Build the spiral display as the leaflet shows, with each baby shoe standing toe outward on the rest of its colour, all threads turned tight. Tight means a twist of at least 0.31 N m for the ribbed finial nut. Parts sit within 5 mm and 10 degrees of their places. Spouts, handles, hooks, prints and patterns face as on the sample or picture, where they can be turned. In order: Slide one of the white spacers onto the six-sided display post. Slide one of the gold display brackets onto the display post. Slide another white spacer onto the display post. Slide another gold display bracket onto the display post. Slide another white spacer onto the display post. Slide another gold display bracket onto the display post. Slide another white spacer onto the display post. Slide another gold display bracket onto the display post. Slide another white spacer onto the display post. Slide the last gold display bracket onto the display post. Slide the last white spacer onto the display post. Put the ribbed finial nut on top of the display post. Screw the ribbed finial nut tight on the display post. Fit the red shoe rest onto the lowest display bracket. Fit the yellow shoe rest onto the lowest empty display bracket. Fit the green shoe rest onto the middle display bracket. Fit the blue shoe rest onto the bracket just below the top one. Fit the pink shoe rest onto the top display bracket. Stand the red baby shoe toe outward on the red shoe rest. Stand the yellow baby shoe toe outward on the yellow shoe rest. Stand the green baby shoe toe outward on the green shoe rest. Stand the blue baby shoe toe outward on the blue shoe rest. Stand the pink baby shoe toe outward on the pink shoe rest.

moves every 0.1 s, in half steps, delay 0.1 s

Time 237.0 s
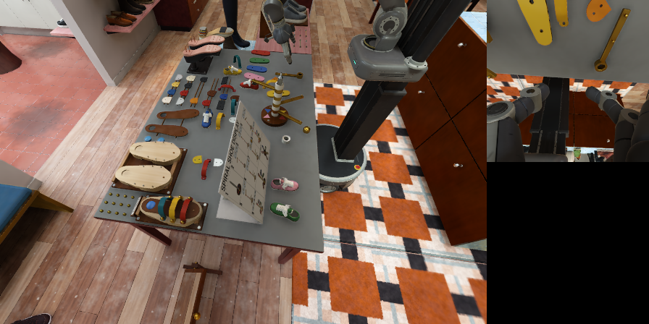C556 R571666550543590495510500599056t500459676i530623659m500539678r470625657e605532538

R566576567502486499500
R567578562503486501500e503512535
R570580559501486502500
R569578553501488502500
R557566542503490501500
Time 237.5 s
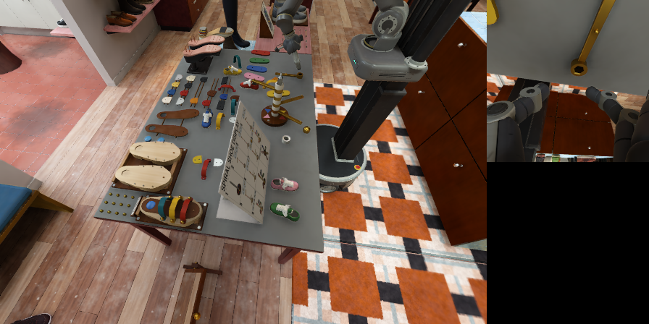C556 R590687568543590500497501600056t500459676i530623659m500539678r470625657e602540549

R541550529502492499500
R522526513
R508508503
hold
R498502501
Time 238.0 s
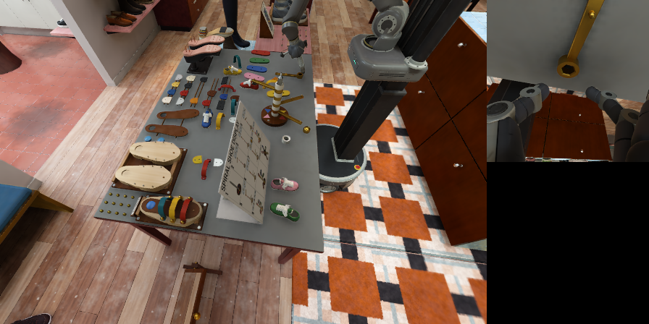C556 R596694572544590503494500600056t500459676i530623659m500539678r470625657e601543552

R498508501
R498528501
R500548500501502502500
R500554500
R501546502t500505500i500502498m500496500
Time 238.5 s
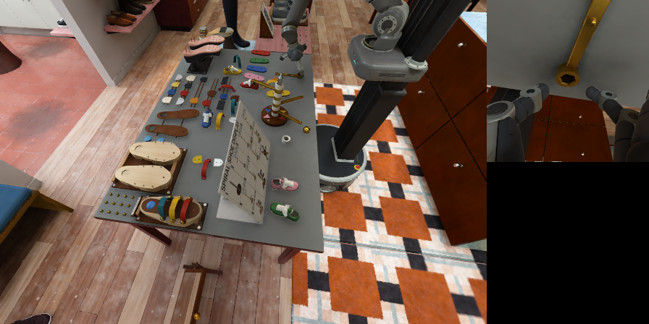C556 R596702572543590502495500600056t500459676i530623659m500539678r470625657e596549554

R500534500t500513500m500488500
R500524500m500488500
R500514500t500508500i500502498m500493500
Rt500507497i500501499m500489496r500498502
Rt500518493i500498502m500472489r500493506
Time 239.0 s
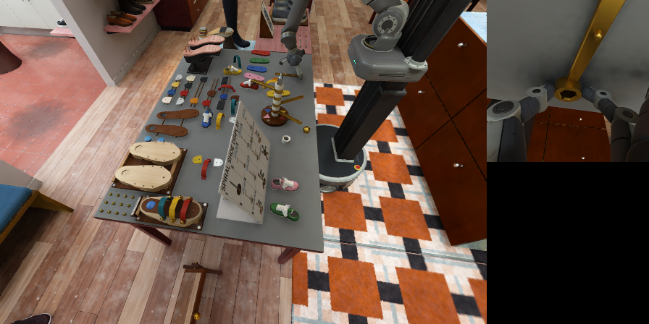C556 R596707572543590502495500600038t500468676i530621660m500529678r470624658e594553555

Rt500528488i500494504m500458480r500493506
R498500501t500529488i500492506m500459480r500492506
R497478497t500530488i500492506m500457479r500492506e522466491
R491452493502498499500t500525491i500495503m500463484r500492506e532446483
R470434477500494500500t500519494i500496503m500471489r500492505e531438464
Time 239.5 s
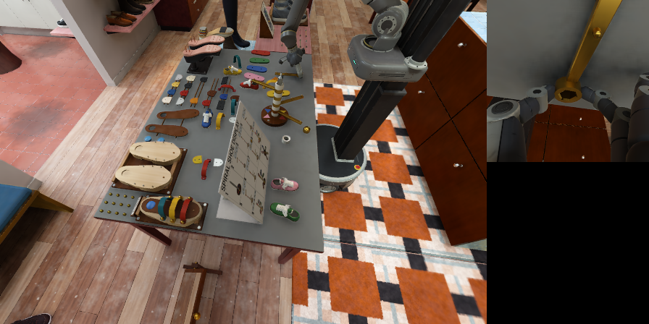C556 R595702571543590503494499600035t500470675i530608671m500529677r470613666e596549554

R444426459500490500500t500514496m500477493r500492505e526440449
R432426447500488500500t500518495i500502499m500473490r500492505
R431428443499488498500t500521493m500468487r500492505
R434430440499488498500t500524492m500464485r500492505
R435430437500488500500t500527490i500501499m500460482r500494503
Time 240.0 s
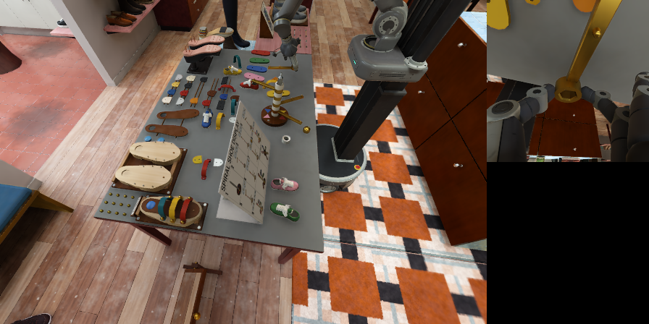C556 R578681557542590508483499599036t500470675i530606672m500529677r470601674e600537540

R440430433500488500500t500529488m500456479r500497501
R442432432499486498500
R445434429499486498500r500498500
R448436426500486500500t500529489i500505497r500497501
R451436422500486500500e517478466
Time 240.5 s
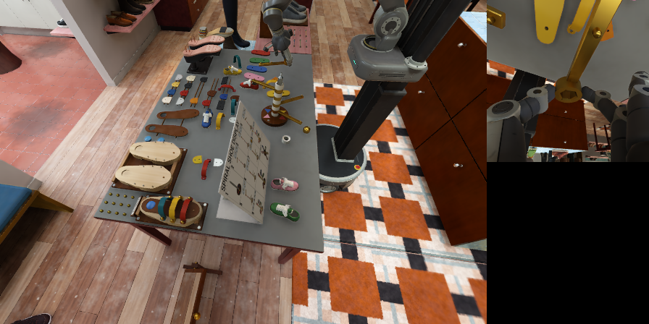C556 R560659536541590514469499595035t500470675i530604673m500529677r470595676e603531527

R455438416499486498500
R459440415499486498500
R461442410500486500500
R466446406500486500500
R472450404498486501500
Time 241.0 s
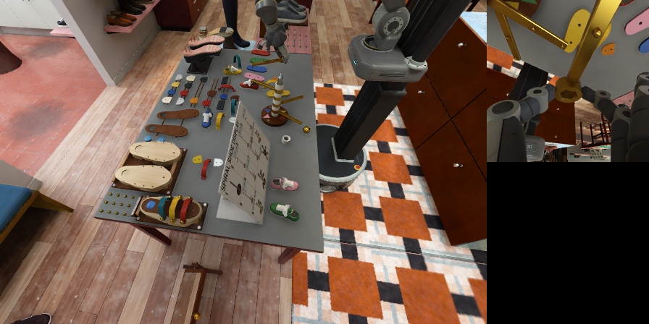C556 R550644513539590519457499590035t500470675i530608671m500529677r470595676e604529516

R475456400500484500500
R480460396500484500500
R486470390499484498500e494506462
R492480394499486498500e490510463
R496492412500488500500e493510466
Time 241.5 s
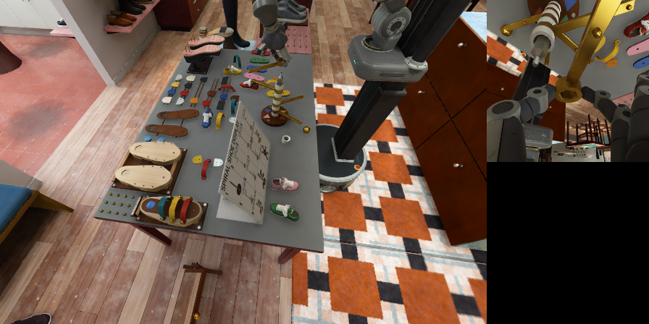C556 R545633482536590525443499582035t500470675i530608670m500529677r470595676e601531505

R498498432498490501500
R500502466
R499502492
hold
hold
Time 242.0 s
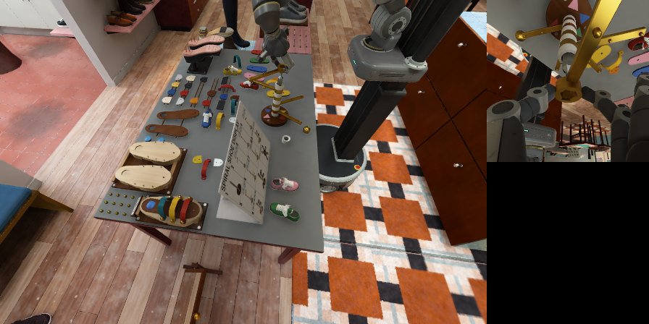C556 R545633475535590526441500580035t500470675i530608670m500529677r470595676e599533501

R502510499500504504500
R504520500497508508500
R503526501
R501532502499502503500
R500540500
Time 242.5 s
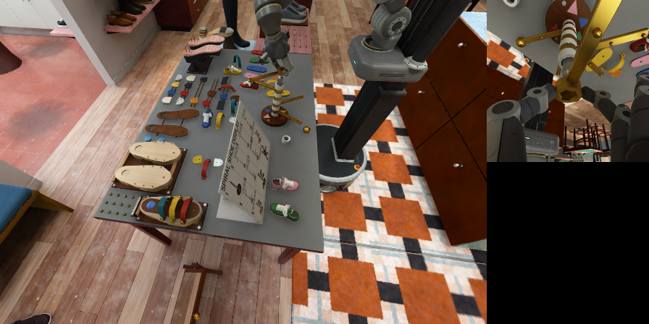C556 R545638475533592524444499583035t500470675i530608670m500529677r470595676e599533502

R500542500
R500546500
R500548500
R500536500
R501520502
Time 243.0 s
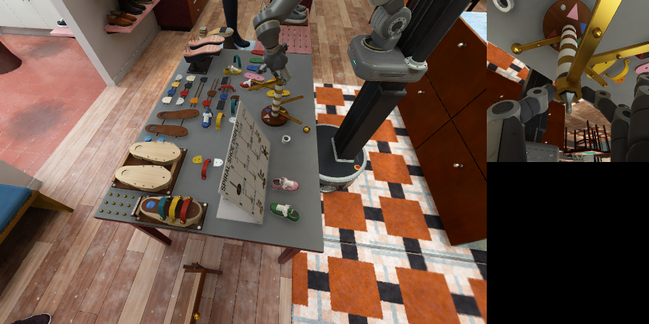C556 R545650475533591524444499583035t500470675i530608670m500529677r470595676e595537501

R501508502
hold
hold
hold
R500502500t500522493m500465486
Rt500508498m500487497
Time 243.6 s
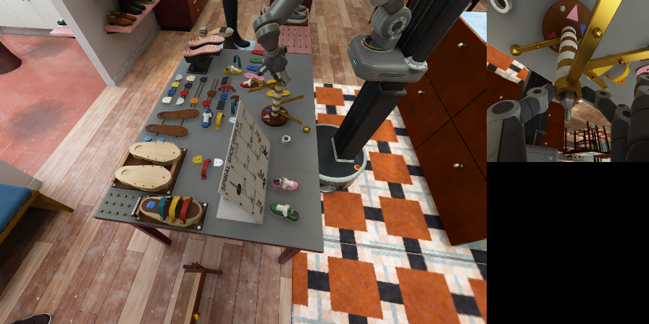C556 R545651475532592523444499583035t500470675i530608670m500529677r470595676e595537501

Rt500499500m500501500
Rt500498500m500502500
Rt500497500m500502500
Rt500496500m500503500
Rt500493500i500508494m500506500r500514493
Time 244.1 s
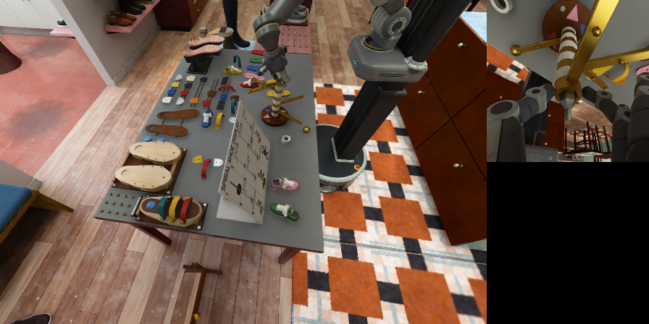C556 R545651475532592523444499583042t500467675i530608670m500532678r470595676e595537501

Ri500507495m500505500r500520489
Ri500513490r500522486
Ri500510492r500516489
R500498500i500509493r500511491
R502474499500498500500i500506495r500507495
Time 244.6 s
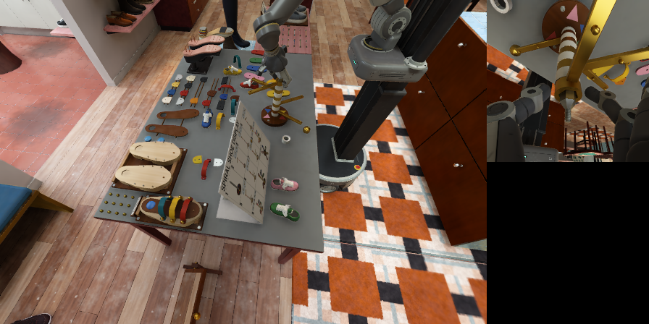C556 R545651475532592523444499583053t500461675i530620662m500537678r470620661e595537501

R502446495500494500500
R508430482499474503500r500504497
R511432468497454503500t500498501m500502500r500502498
R515460456495442504500i500501499
R514492454495434504500m500501500e531476492
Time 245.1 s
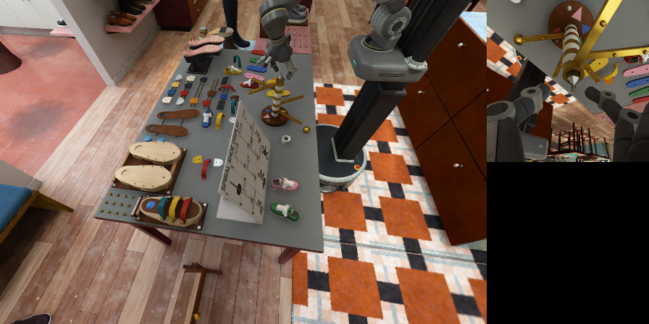C556 R546635470523593528425499566055t500460676i530624657m500538678r470624658e605529499

R514516454494432502500r500503497
R514530454494434502500
R516544453493434503500
R515552456492434501500
R514558458491436499500
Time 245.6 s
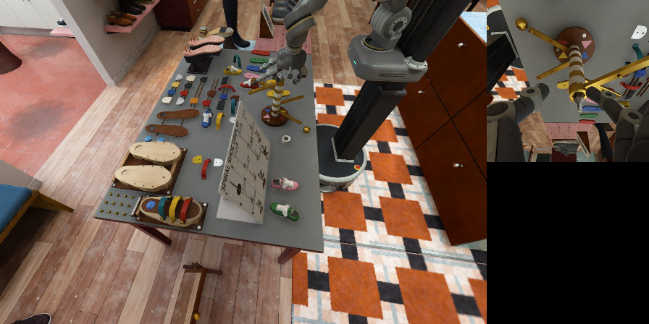C556 R550642457501595531400499506056t500459676i530625657m500539678r470622659e607527496

R512564459493438498500
R512570459493438498500
R514572458492438497500e480514503
R513576461492440497500
R509580462492442497500
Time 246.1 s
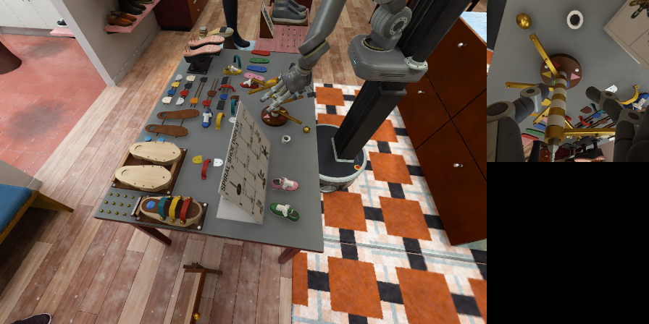C556 R554660445487597521415500448056t500459676i530625657m500539678r470622659e601533494

R511584462494442496500
R511586462494442496500
R510590464495444493500
R509588467495448493500
R504576473497458497500
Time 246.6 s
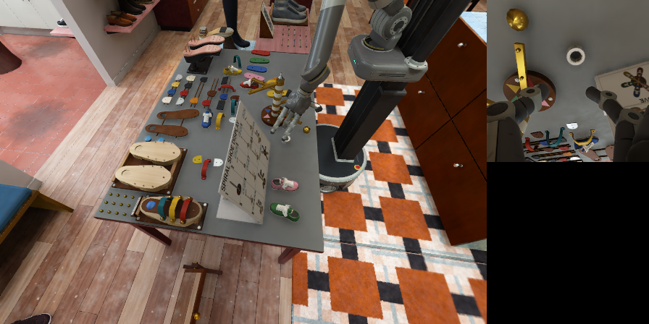C556 R557686433485599507460501408056t500459676i530625657m500539678r470622659e589546489

R504558481497470499500e480530497
R503532490497484499500
R499510498
hold
R500500500500500500500
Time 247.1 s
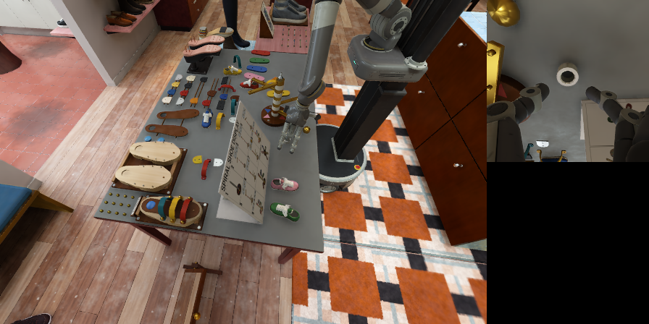C556 R557694430485599504474500403056t500459676i530625657m500539678r470622659e586552488

hold
hold
R501530502
R502554499
R500556500
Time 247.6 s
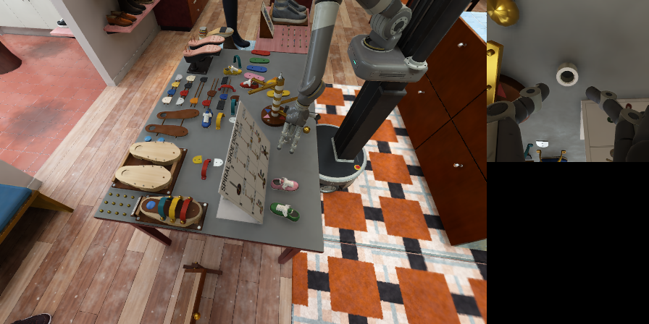C556 R557699430486599504474500403056t500459676i530625657m500539678r470622659e584556485

R500546500t500505500m500496500r500503498
R500534500t500513500m500488500
R501524502m500488500
R501514502t500502499m500498499
Rt500505498i500498502m500493498r500498501
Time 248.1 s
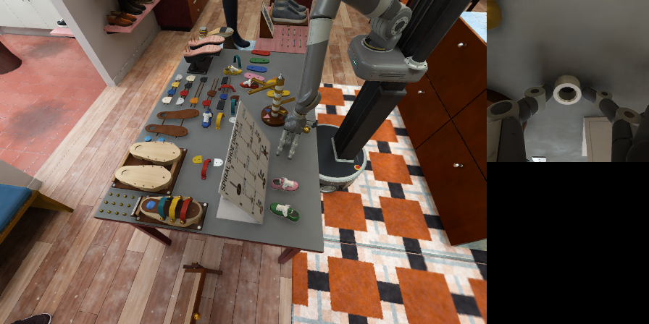C556 R557707430486599504474500403039t500468676i530625657m500530678r470624657e582561482

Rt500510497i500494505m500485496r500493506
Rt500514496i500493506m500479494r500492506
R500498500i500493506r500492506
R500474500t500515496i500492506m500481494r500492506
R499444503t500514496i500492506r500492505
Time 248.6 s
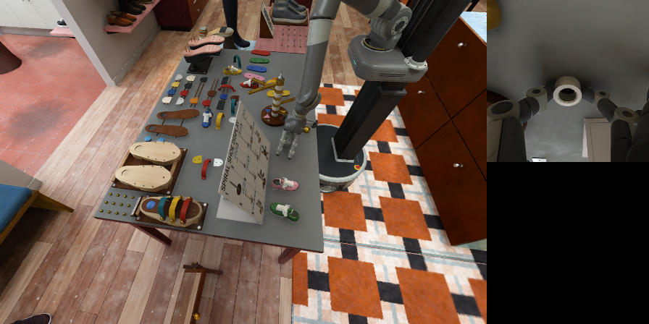C556 R557705430485599504474500403036t500469675i530616664m500528677r470614665e583559483

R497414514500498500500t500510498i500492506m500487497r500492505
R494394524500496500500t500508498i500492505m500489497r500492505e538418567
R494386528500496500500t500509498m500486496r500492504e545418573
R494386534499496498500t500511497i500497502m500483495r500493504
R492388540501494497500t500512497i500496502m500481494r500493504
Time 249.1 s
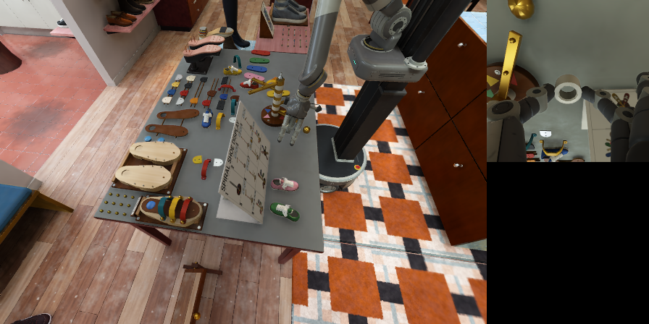C556 R556676436485599503478499403037t500469676i530606671m500529678r470602672e593540499

R489390545502492499500t500513496m500479493
R489394549502492499500i500497501r500495503
R487396554501492497500i500497502r500496502
R485402566501490497500i500496502e573448562
R482412575501488497500e574456559
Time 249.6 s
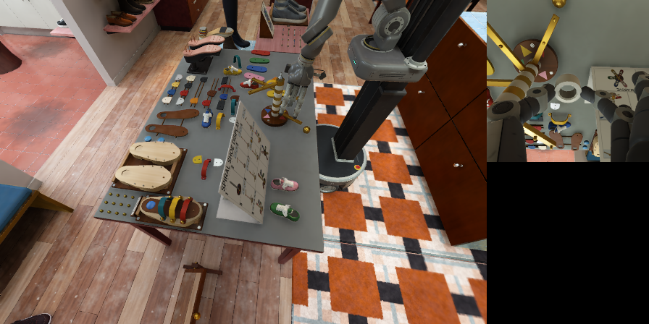C556 R553648449484599502485500401036t500469675i530602674m500529678r470596676e611523515

R479428590502486499500e574462553
R477446597500484500500
R478470588499486498500i500498501
R481492569501490497500
R488502535
